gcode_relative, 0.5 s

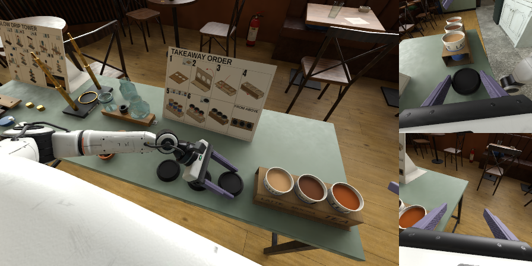R 509 -444 137, 77 26 -58, 32 -95 -1, 110. L 382 16 35, 9 -80 -60, -99 -11 0, 85. Base. Head 23 52. Camera 140 29 576, 57 24 -78, 39 -92 0

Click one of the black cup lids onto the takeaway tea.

T2 G91 G1 X10.2 Y-41.9 Z94.4 A0.1 B-0.1 C1.3 S76.5
